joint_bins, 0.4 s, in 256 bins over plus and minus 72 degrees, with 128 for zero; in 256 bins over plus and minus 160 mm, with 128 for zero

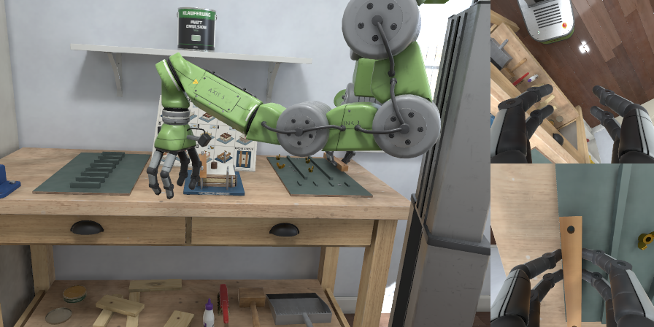R joints 83 11 45 44 43 -125 -62, 143 -693 923, -1 0 -100, 92 39 -1, 21, tips 18 -19 145, 18 19 146, -18 19 146, -18 -18 146. L joints -10 -22 90 42 57 -143 -38, 482 126 1024, 0 -1 -100, 25 97 -1, 60, tips 18 38 147, 18 -38 147, -18 -38 146, -18 38 146. Torso joints 800. Base. Camera 107 893 1323, 26 -93 -27, -96 -28 6

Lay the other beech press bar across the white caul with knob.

120 114 152 134 147 99 155 13 128 128 128 128 128 128 128 128 128 128 127 128 128 128 129 127 128 129 127 121 128 128 128 128 128 128 128 128 128 128 128 128 127 128 128 128
